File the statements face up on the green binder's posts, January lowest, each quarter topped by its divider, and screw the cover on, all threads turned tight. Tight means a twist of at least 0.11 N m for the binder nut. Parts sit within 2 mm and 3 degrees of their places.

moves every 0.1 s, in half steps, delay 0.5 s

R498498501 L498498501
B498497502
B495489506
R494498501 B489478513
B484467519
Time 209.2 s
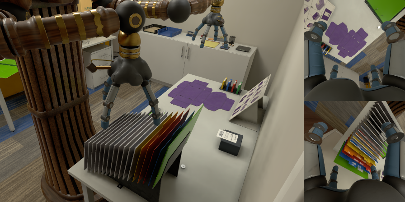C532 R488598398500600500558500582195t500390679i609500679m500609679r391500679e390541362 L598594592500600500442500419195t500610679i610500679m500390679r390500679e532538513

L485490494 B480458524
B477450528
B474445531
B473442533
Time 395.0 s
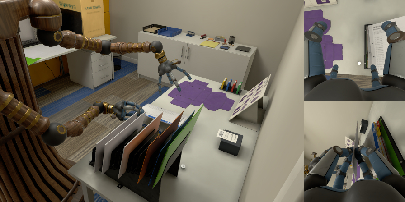C532 R496692524598497478515583554003t500489678i511501677m502511678r490499677e397666444 L549664570550584481511472405195t500610678i610500679m500390679r390500679e421625629

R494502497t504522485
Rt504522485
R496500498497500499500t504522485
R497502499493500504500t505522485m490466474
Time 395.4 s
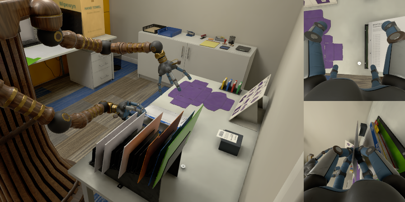C532 R498697528596495471520582553003t500488677i511501677m502511678r490499677e397664456 L549665571550584481511472405195t500610678i610500679m500390679r390500679e422625629

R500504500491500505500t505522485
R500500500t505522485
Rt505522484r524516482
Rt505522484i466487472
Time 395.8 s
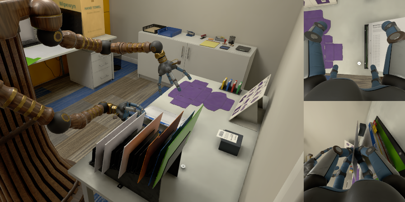C532 R498698527596495471520583552003t500488678i511501677m502511678r490499677e396664456 L549665570550584481511472405195t500610678i610500679m500390679r390500679e422625629

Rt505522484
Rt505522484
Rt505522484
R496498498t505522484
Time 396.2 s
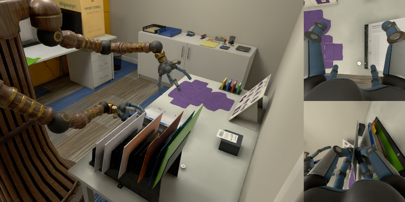C532 R498699528596497472517586549003t500488678i511501677m502511678r490499677e396664456 L549665570550584481511472405195t500610678i610500679m500390679r390500679e422625629

Rt505522484
Rt505522484m489466473
Rt505522484
Rt505522484i466486472
Rt504520487i467491474m494468476r523511484 L496496498
Rt502509495i485496491m496485491r510507494 L504488482502502499500
Rt500499500i500499500m499500500r500501500 L513476463503508498500
R496498498500500500500i501500500m500501500r499500500 L525466438505514497500e548474480
Rt500499499i501499499m500501499r499501499 L531458420507518496500e560464473
R493502499502496508500t500499499i501499499m500501499r499501499 L534452414508520493500e565462465
R488504502506488519500t500497499i503499499m500503499r497501499 L536450413508520493500e565462461
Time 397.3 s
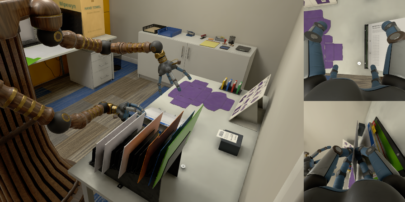C532 R498699528596497472517585549003t500488678i512501677m502511678r490499677e396664456 L549664570550584481511472404195t500610678i610500679m500390679r390500679e422625628

R484506504510482526500t500492501i508499500m499510500r490501501 L534450414509520495500e567462455
R484508504510482526500i509498500m498511500r489501501 L533450412509522495500e565462452
R486506503510482526500t500495501i508498501m498507501r493501502 L535450411508522493500e563462448
R486506503511482528500t500498500i506498500m499502501 L536450413508520493500e559460446
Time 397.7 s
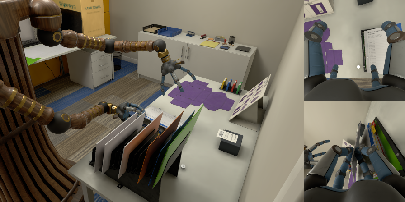C532 R498699528596498472516586549009t500486678i515502678m502514678r487498677e396664454 L555657556550584479499476403195t500610678i610500679m500390679r390500679e435617623

R486506503511482528500i503498500 L534450414508520493500e559462439
R486506503510482526500t500499500 L534450414508520493500e556462436
R486508503510482526500i498500500m499498500 L533452412506520494500e554462433
R486506503511482528500i497500500 L534452414506520494500e553464426
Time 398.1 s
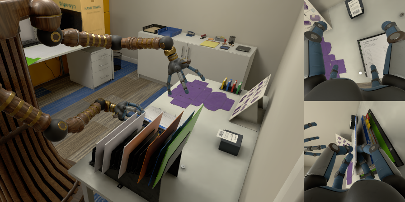C532 R495702529597518484493583556025t500478679i524501678m501523678r478500678e395669441 L563647537549584477483483403195t500610678i610500679m500390679r390500679e449608613

R468502488509486520500i496500500 L534452414508520493500e547462425
R445498464i496500500 L533452412508520493500e546460419
R445476460500496496500m499498499 L518460407508518493500e537468424
R466446464495494487500m499499499 L501474401506516494500e532478427
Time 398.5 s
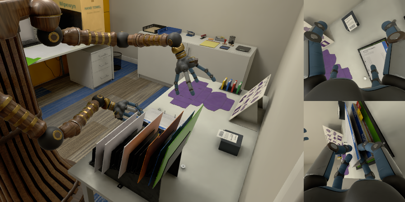C532 R492705531592539500469574560029t500477678i528499679m501525679r477500679e393671431 L572637518549583474467490406195t500610678i610500679m500390679r390500679e461599600

R487420473492490482500 L481494405503510498500
R500404479490488478500m500501500e524480457 L461514412502504499500
R506396478487486477500 L455518424
R506396474486484476500i501500500m501501500 L460512438
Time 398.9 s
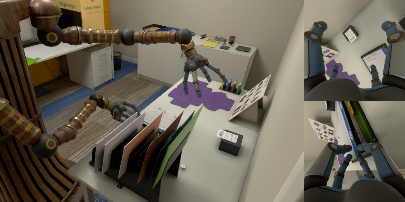C532 R484705527587549509456567560028t500476679i524500679m500524679r477500679e386676421 L580627498547583471453496412195t500610678i610500679m500390679r390500679e470590583

R507396468486482476500 L465506451e506504478
R508398461485482474500 L468502456e505498481
R509402456485482474500 L472498458
R508406449486482476500 L472498458
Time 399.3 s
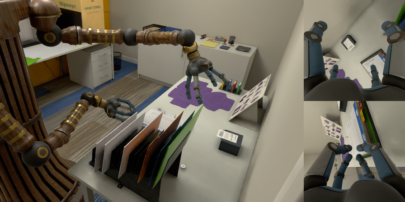C532 R482687522592537514461576552027t500476679i523500679m499523679r477500679e389673411 L575627478546584471447500415195t500610678i610500679m500390679r390500679e474590574

R510408444486484476500 L473496460
R509410440485484478500 L470496459
R511414434485484478500 L471498461e505500476
R512416429485484478500 L474498462e505494476
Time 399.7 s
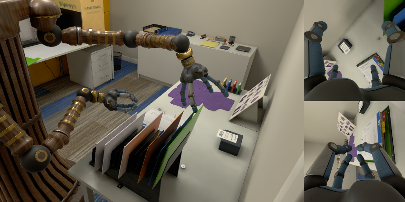C532 R484664515595522524470588538028t500476679i524500679m500524679r477500679e394665396 L568629467547583471447500415195t500610679i610500679m500390679r390500679e475590570

R510422425486484480500 L481496474
R510426421486484483500 L489498488
R512430415486484483500
R512432412486484483500
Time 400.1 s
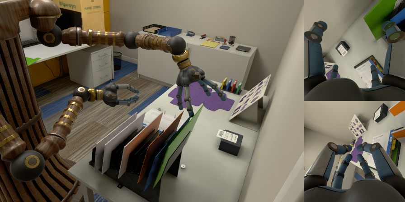C532 R486644503594509534482595524028t500476679i524500679m500524679r477500679e397651376 L563629458547583471447500415195t500610679i610500679m500390679r390500679e476590566

R510438409484484484500
R511442406482484485500
R512446404483486487500
R513450401483486487500
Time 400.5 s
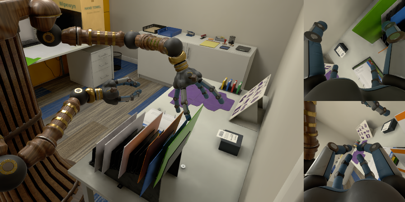C532 R489627486590501544493599512028t500476679i524500679m500524679r477500679e392632354 L560629454547583471447500415195t500610679i610500679m500390679r390500679e476590564

R512456399481484488500
R512460399481484490500
R511464397481486490500
R511468397481486490500 L498498501
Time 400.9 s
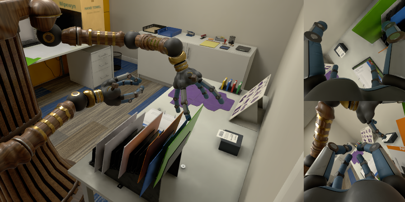C532 R492614466584497555505600499028t500476679i524500679m500524679r477500679e380613335 L560629454547583471447500415195t500610679i610500679m500390679r390500679e476590564

R510474396479484491500
R511476395477484492500
R511480395477484492500
R510486396477484492500e488492495
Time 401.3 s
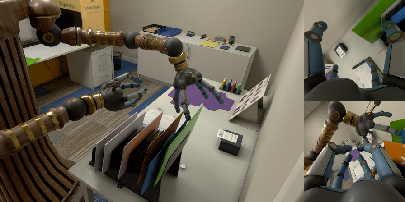C532 R494605445577499564514598486028t500476679i524500679m500524679r477500679e365600325 L560629454547583471447500415195t500610679i610500679m500390679r390500679e476590564

R510492396475484493500
R510496396474482494500
R508502397474482494500
R508506397474482494500
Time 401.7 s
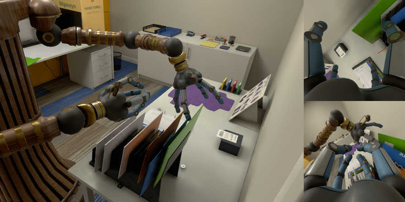C532 R497599421569505572522593472028t500476679i524500679m500524679r477500679e355596321 L560629454547583471447500415195t500610679i610500679m500390679r390500679e476590564

R507514399472482495500e540474510
R507524402470482496500e544472512
R505534407470480496500e554482518
R503546411470480496500e557484520
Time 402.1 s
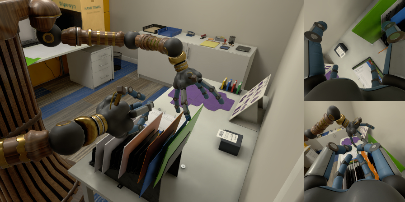C532 R499599397560516579532585459028t500476679i524500679m500524679r477500679e354593320 L560629454547583471447500415195t500610679i610500679m500390679r390500679e476590564

R498560423472482495500
R494574437476486498500
R491574457484492500500
R490566478491496500500
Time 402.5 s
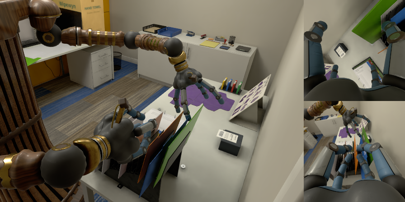C532 R500604374550531581541574447028t500476679i524500679m500524679r477500679e361589322 L560629454547583471447500415195t500610679i610500679m500390679r390500679e476590564

R493542495
R498514501
hold
hold
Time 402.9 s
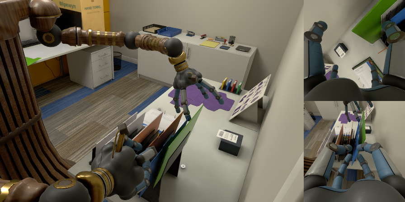C532 R499618357541544580550562440028t500476679i524500679m500524679r477500679e368590325 L560629454547584471447500415195t500610679i610500679m500390679r390500679e476590564

hold
hold
R498498504
R499500507 L498498504
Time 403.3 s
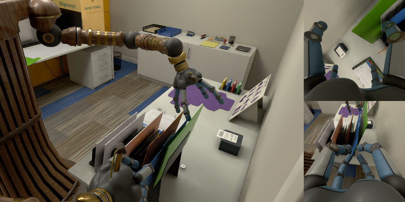C532 R498626355540546580551561440028t500476679i524500679m500524679r477500679e368592325 L560629454547584471447500415195t500610679i610500679m500390679r390500679e476590564

L498498505
R498498505
hold
hold
R503500510502504508500
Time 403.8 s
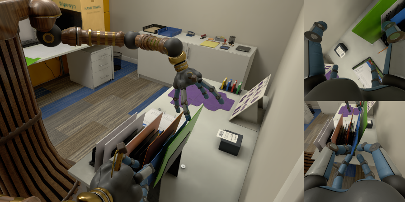C532 R498626355540546579551561439028t500476679i524500679m500524679r477500679e368592325 L560629454547584471447500415195t500610679i610500679m500390679r390500679e476590564

R510504517507510517500
R516508523510512522500
R519508529512512521500e528494514
R522508536508510514500
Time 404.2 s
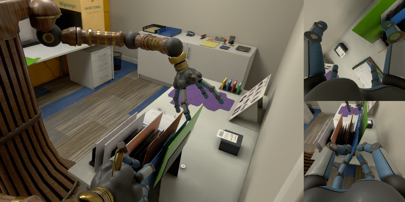C532 R498626355540546579551561439028t500476679i524500679m500524679r477500679e368592325 L560629454547584471447500415195t500610679i610500679m500390679r390500679e476590565

R521510541502506508500t500502500i497500500m500498500r503500500
R521510545t500504500i495500500m500496500r505500500
R522510547t500504500i495500500m500496500r505500500
R522510543t500504500i494500500m500495500r505500500
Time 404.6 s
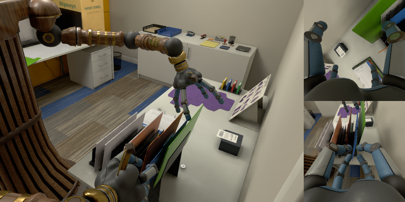C532 R501628359539546579538570440028t500476679i524500679m500524679r477500679e371591326 L560629454547584471447500415195t500610679i610500679m500390679r390500679e476590564

R518508536t500504500i494500500m500495500r506500500
R509504525t500504500i494500500m500495500r506500500
Rt500504500i494500499m500495500r506500499
Rt500504500i494500499m500495500r506500499
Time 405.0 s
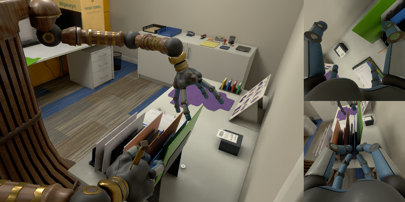C532 R507630367540546579532574441023t500479679i521500679m500522679r480500679e375592328 L560629454547584471447500415195t500610679i610500679m500390679r390500679e476590565

Rt500505500i499500499m500495500r501500499 L500498504
R498498501t500501500 L512494525
Rt500508494i485500491m500486491r515500491 L528490549
Rt500517489i472500482m499474482r528500482 L541484573e494494526
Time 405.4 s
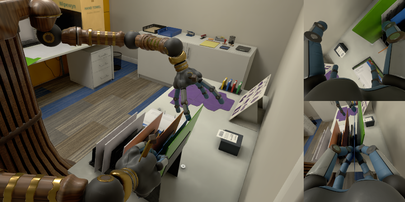C532 R510632374540547579532574441012t500484679i515500680m500516679r486500679e377593330 L560629454547584471447500415195t500610679i610500679m500390679r390500679e476590565

R498494504t500523484i464500474m499467474r536501474 L550482589e493490532
R499484503i466500475r534501475 L550482596e491496533
R502470499 L545488599497496499500e491504533
R507446496 L528500602496492500500e484510546
